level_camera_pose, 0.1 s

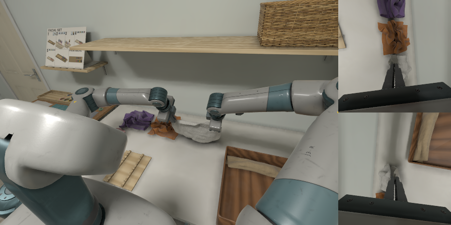R 211 526 645, 19 84 51, -31 54 -78, 4. L -11 527 732, 21 84 50, 31 -55 78, 4. Base. Camera 1533, -4 54 84, 100 7 0
R553631411519584551469554422004 L497632433521584550531445578004 B500500500

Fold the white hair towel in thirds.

R552616409526573564473569432002 L495616432525572564527431567002
